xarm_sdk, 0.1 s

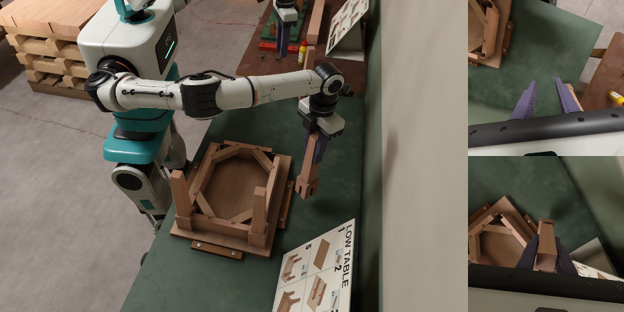R 605 -220 1021, 0 -1 -100, 62 -78 1, 32. L 489 218 1093, 0 0 -100, -33 94 0, 41. Base. Camera 495 -935 1765, -11 67 -73, 99 14 -3
right.set_servo_cartesian([604.6, -220.5, 1020.5, 179.5, 0.1, 38.5])
right.set_gripper_position(213)
left.set_servo_cartesian([488.6, 218.3, 1093.1, -180.0, -0.2, -160.9])
left.set_gripper_position(274)
base.move(0.0, 0.0, 0.0)

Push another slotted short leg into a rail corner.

right.set_servo_cartesian([586.5, -173.6, 1035.5, 180.0, -0.1, 25.5])
right.set_gripper_position(7)
left.set_servo_cartesian([488.4, 218.4, 1093.2, -179.9, -0.1, -160.9])
base.move(-0.1, 0.0, 0.0)
